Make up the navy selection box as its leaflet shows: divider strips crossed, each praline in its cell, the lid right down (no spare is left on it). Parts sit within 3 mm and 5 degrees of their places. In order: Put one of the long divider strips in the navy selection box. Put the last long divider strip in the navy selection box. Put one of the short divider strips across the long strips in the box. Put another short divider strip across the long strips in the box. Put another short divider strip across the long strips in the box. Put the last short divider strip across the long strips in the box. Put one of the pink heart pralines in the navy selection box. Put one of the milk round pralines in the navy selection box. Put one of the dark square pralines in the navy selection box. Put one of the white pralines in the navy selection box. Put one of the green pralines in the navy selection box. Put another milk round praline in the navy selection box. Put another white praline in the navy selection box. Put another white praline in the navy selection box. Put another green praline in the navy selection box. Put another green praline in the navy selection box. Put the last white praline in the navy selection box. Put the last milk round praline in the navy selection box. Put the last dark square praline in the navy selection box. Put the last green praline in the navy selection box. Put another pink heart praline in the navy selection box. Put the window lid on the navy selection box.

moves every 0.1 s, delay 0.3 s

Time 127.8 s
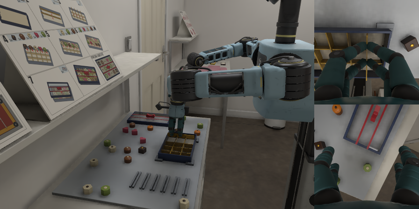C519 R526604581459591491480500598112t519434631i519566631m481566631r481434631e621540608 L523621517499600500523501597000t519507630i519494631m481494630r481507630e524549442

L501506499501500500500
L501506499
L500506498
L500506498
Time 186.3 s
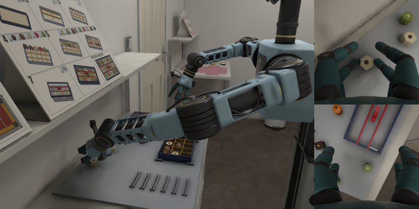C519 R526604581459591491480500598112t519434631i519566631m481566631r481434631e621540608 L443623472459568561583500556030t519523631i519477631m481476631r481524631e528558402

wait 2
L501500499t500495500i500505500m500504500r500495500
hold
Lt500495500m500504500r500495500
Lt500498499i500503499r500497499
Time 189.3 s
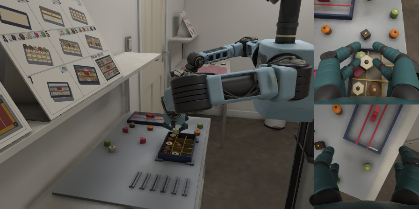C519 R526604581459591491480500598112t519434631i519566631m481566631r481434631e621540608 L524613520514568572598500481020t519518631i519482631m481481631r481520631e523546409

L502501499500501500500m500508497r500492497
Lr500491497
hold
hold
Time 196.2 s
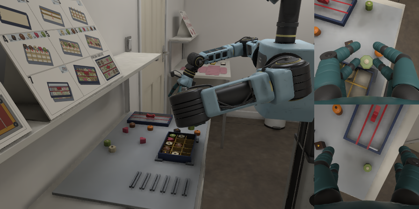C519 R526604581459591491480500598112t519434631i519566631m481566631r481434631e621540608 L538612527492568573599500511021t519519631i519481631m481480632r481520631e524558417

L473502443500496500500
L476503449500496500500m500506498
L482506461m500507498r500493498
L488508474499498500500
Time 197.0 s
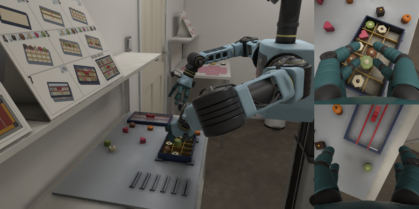C519 R526604581459591491480500598112t519434631i519566631m481566631r481434631e621540608 L522614494486568572598500519022t519519631i519481631m481480632r481520631e535548384

hold
L501500499501500500500r500491498
L501505500502500500500m500508498
L501510499504501500500
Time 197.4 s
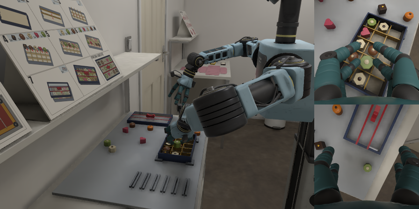C519 R526604581459591491480500598112t519434631i519566631m481566631r481434631e621540608 L521615493485568571598500520022t519519631i519481631m481480631r481520631e536548384

L501513499505501501500m500509498
L501513498505501501500r500490497
hold
L501504499
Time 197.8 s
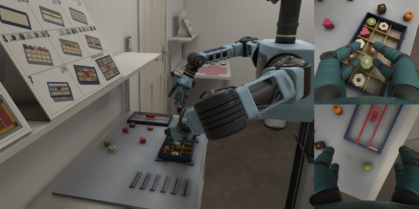C519 R526604581459591491480500598112t519434631i519566631m481566631r481434631e621540608 L521617494486566573598500519022t519519631i519481631m481480631r481520632e536549383

L501501499m500510497
hold
Lr500489497
Lt500506500i500494500m500504497r500496497
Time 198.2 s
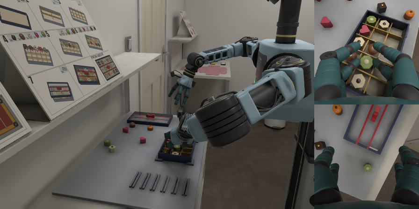C519 R526604581459591491480500598112t519434631i519566631m481566631r481434631e621540608 L521620493486564576598500519022t519519631i519481631m481480632r481520632e537552383

L501498499t500513500i500487500m500495498r500505498
L502497500m500493498r500507498
L502493500t500508500m500491499r500509499
L500490500500499500500i500496500m500492501r500509501
L492486501500497500500m500494501
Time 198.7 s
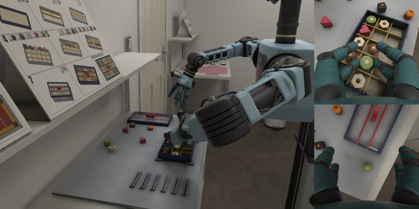C519 R526604581459591491480500598112t519434631i519566631m481566631r481434631e621540608 L522619493486564576598500519037t519527631i519474631m481478630r481522630e537552382

L481485504500495500500r500504501
L464487509499491500500e489492512
L451491513499488500500e484494521
L441494515499485500500
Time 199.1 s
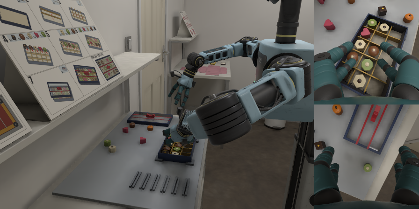C519 R526604581459591491480500598112t519434631i519566631m481566631r481434631e621540608 L520616494484564575598500520047t519532631i519468631m481470630r481531631e537551382

L437497516499484500500
L435497516499483500500
L434499515498483500500
L434498516498483500500e484501538
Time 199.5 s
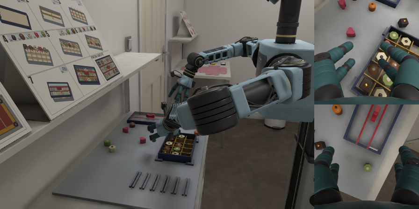C519 R526604581459591491480500598112t519434631i519566631m481566631r481434631e621540608 L503613498475565572594499534048t519532631i519468631m481469631r481532631e533549388

L434499516498483500500e485502542
L434499516499482500500e486500546
L435501515499482500500e489503548
L438502514499483501500
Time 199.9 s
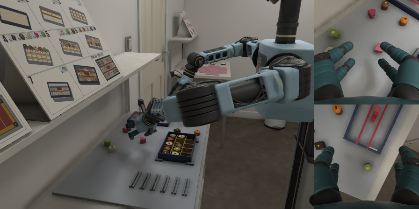C519 R526604581459591491480500598112t519434631i519566631m481566631r481434631e621540608 L480613504462567564586499551048t519532631i519468631m481469631r481532631e527549399

L445505513499485501500
L459509509499489501500
L473512505500492500500
L486509501
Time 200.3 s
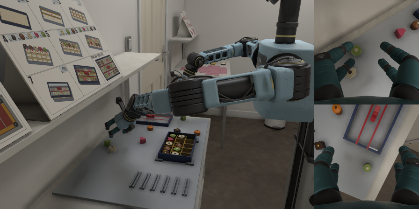C519 R526604581459591491480500598112t519434631i519566631m481566631r481434631e621540608 L458614509451568555575499567048t519532631i519468631m481469631r481532631e523550415

L495505499500498501500
hold
L501500499
hold
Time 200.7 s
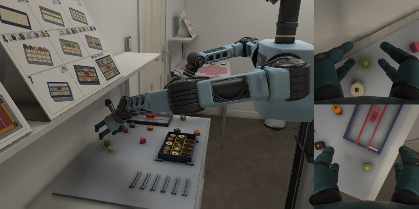C519 R526604581459591491480500598112t519434631i519566631m481566631r481434631e621540608 L448617511447568550569499573048t519532631i519468631m481469631r481532631e523553427

L501501499500501500500t500495500i500505500m500504500r500495500
L502506499500506500500
L502511499500510500500t500495500i500505500m500504500
L502515498500509500500t500495500i500505500m500504500r500495500
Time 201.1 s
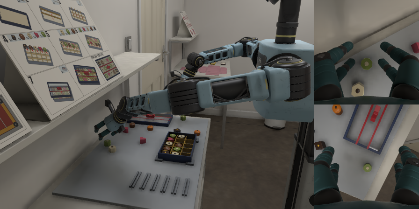C519 R526604581459591491480500598112t519434631i519566631m481566631r481434631e621540608 L448618511447568550569500573048t519532631i519468631m481469631r481532631e523554427

L502514498t500497500r500497500
L502510498t500491497i500514496m500513497r500486496
Lt500497499i500504499m500503500r500497499
Lt500501500i500499500m500500501r500501500
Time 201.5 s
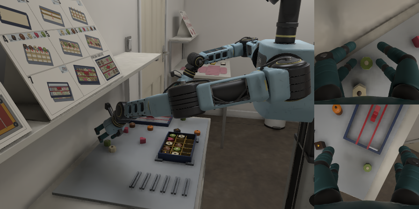C519 R526604581459591491480500598112t519434631i519566631m481566631r481434631e621540608 L448622511452568555575500566035t519525631i519474631m481473631r481526631e523556428

L501499499r500505502
Lm500498501
Lr500501501
hold
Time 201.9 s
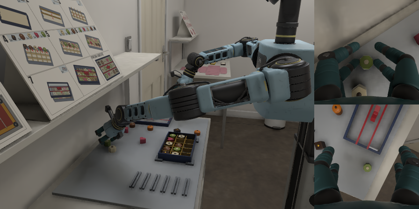C519 R526604581459591491480500598112t519434631i519566631m481566631r481434631e621540608 L448624511452568555575500566028t519522630i519479630m481477631r481522630e524558429

hold
hold
L502498499
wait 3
L502500498t500496501i500504501m500505500r500495500
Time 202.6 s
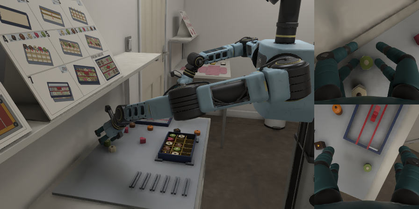C519 R526604581459591491480500598112t519434631i519566631m481566631r481434631e621540608 L448623512452568555575500566032t519524631i519476631m481476631r481524631e524558429

hold
L501500498t500495500i500505500m500505500r500495500
L501499498t500497499i500505499m500505499r500495499
L501493498t500494497i500509496m500511496r500489496
L503485498t500499500i500501500m500502500r500497500
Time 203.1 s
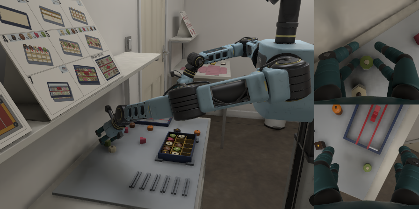C519 R526604581459591491480500598112t519434631i519566631m481566631r481434631e621540608 L449624511452568555575500566026t519521632i519479631m481479631r481521631e524558428

L512475499500497500500i500498501m500502500r500498500
L524471500500492500500r500498500
L539475499500486500500m500503499r500497499
L551481499500481500500m500504499r500496499
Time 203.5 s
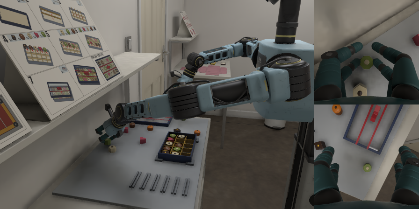C519 R526604581459591491480500598112t519434631i519566631m481566631r481434631e621540608 L449621511452568555575500566016t519517630i519485630m481480631r481520631e523556428

L557488500501478500500
L559493500501477500500m500504499r500496499
L559496501501477501500m500505499r500495499
L559498500501477501500
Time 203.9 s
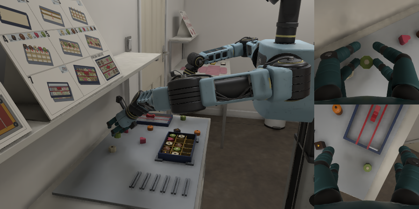C519 R526604581459591491480500598112t519434631i519566631m481566631r481434631e621540608 L462613511444569546563501577021t519518631i519482631m481480632r481520632e522550420

L560499500500477501500e501510523
L560499500500477500500m500506498r500494498
L561499501500477500500e502505538
L561500501500476500500e503498546
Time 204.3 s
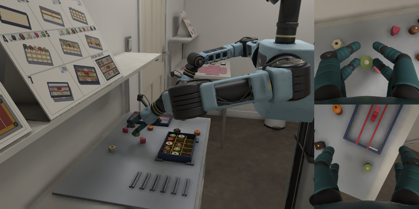C519 R526604581459591491480500598112t519434631i519566631m481566631r481434631e621540608 L481612511433568530541500591021t519518631i519481631m481480632r481520632e523553420

L561501500499476500500m500506498r500494498e504487552
L560501499499477500500m500507498r500493498e508484556
L556501499499478500500e512486555
L551502499499480500500e514488549
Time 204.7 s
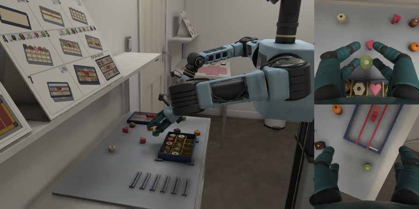C519 R526604581459591491480500598112t519434631i519566631m481566631r481434631e621540608 L501612511427568512515499599021t519518631i519481631m481480631r481520631e523555431

L539505499499484499500e514491540
L527508499499489499500m500508498r500492498e512492530
L515507499e508496518
Le504497509
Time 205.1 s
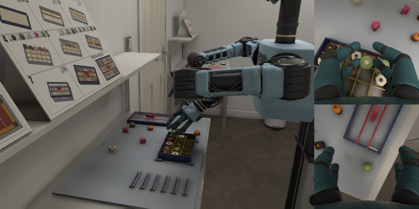C519 R526604581459591491480500598112t519434631i519566631m481566631r481434631e621540608 L520612511426567494490499600021t519518631i519481631m481480631r481520631e526550448

hold
Lm500509497
Lr500491497
hold
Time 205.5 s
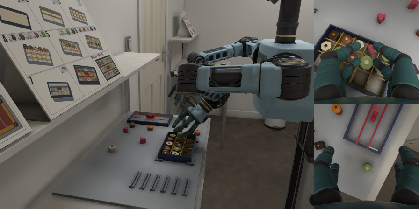C519 R526604581459591491480500598112t519434631i519566631m481566631r481434631e621540608 L525615511427568488483500599021t519518631i519481631m481480631r481520631e529548456

hold
Lm500509497
L500500498r500490497
Lm500510497
L500500499
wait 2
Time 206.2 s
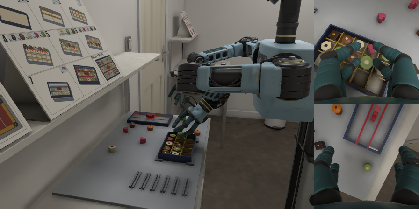C519 R526604581459591491480500598112t519434631i519566631m481566631r481434631e621540608 L525615510428568488483500599021t519518631i519481631m481480631r481520631e529548456

Lr500489497
L501502499m500511497
L501507499500500501500
L501511500500501502500r500489496
L501513500500501502500
L501510500
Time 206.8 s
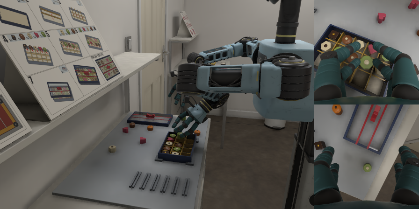C519 R526604581459591491480500598112t519434631i519566631m481566631r481434631e621540608 L525615511428568488483500599021t519518631i519481631m481480631r481520631e529548456

L501506499500500501500m500512496r500489496
hold
Lr500488496
hold
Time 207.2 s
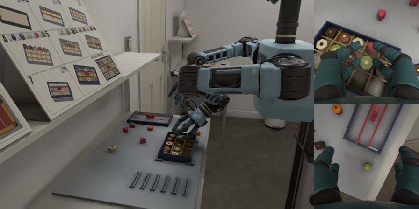C519 R526604581459591491480500598112t519434631i519566631m481566631r481434631e621540608 L525619511426567488484500599021t519518631i519481631m481480631r481519631e530550457

hold
L500498498t500512500i500488500m500500498r500501498
L500496498t500514500i500487500m500496498r500505498
L500493498i500488500m500494498r500507498
L499489498m500493499r500508499
L491486497500499500500m500492501r500508501
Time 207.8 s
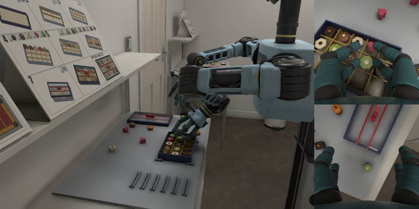C519 R526604581459591491480500598112t519434631i519566631m481566631r481434631e621540608 L525620511426566488484500599025t519520631i519480631m481480631r481520631e531551458

L481486495500499499500m500493502r500506502
L466489492500498498500r500504502
L453491489500498497500
L443495487501497497500
